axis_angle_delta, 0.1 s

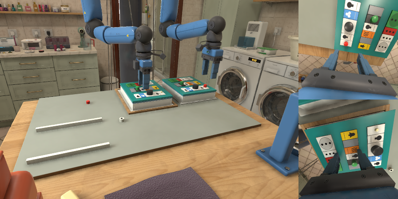R 327 30 81, 0 0 -100, 98 21 0, 55. L 327 351 124, 1 0 -100, -98 -21 -1, 58. Base. Camera 1164 -70 386, -90 14 -41, 14 99 2

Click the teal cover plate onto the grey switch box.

right position: 1.2 0.2 -0.2; rotation: -0.29 -0.92 0.26 0.1; gripper: 6.1
left position: 0.0 0.0 0.0
base: 0.0 0.0 0.0
